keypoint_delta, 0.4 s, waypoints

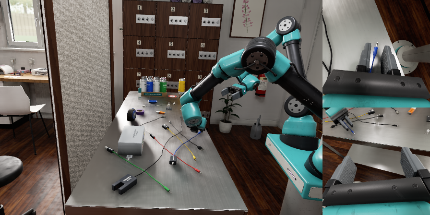R 438 317 1336, -86 38 -35, -38 -1 93, 94. L 221 441 1074, 36 63 69, 89 0 -46, 24. Camera 479, 1 30 95, 100 -4 0

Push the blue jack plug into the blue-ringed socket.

R500500500 L501517501495500504505500499
